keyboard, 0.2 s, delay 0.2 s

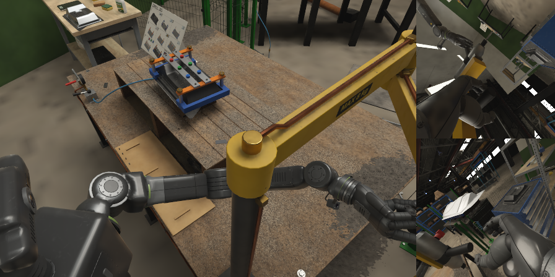R 325 525 -104, 39 29 87, 91 0 -41, 56, tips 15 11 124, 21 82 125, 4 82 125, -12 83 122, -28 85 110. L 421 528 248, 95 -25 -19, 19 0 98, 35, tips 15 -20 125, 24 -70 126, 6 -70 126, -10 -40 66, -22 -39 60. Base. Camera 1090, -4 73 69, 100 5 0

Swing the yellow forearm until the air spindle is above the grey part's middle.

L> x18 thumb 0 -4 0 index 0 4 0 middle 0 4 0
